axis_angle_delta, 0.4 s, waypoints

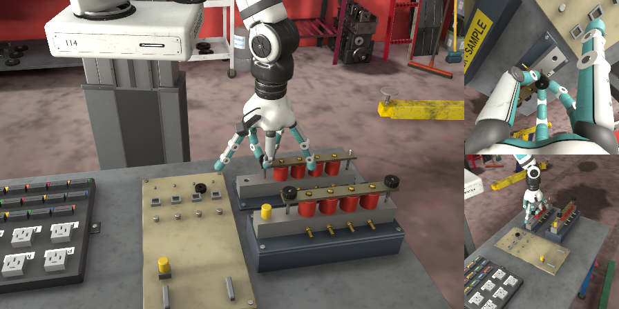R 346 397 960, 0 0 -100, -100 -9 0, 21, tips 0 -18 146, 98 -32 141, 12 15 147, -10 15 147, -90 -29 145. Camera 1068 368 1477, -81 -5 -58, -6 100 1

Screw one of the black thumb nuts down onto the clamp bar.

position: 0.1 -0.1 0.1; rotation: 0.00 -0.01 -1.00 49.8; gripper: 0.5; thumb: 0.0 0.9 -0.5; index: 0.2 -0.1 -0.2; middle: -0.5 -0.9 -0.5; ring: 0.5 -0.8 -0.5; little: 0.0 0.0 0.0
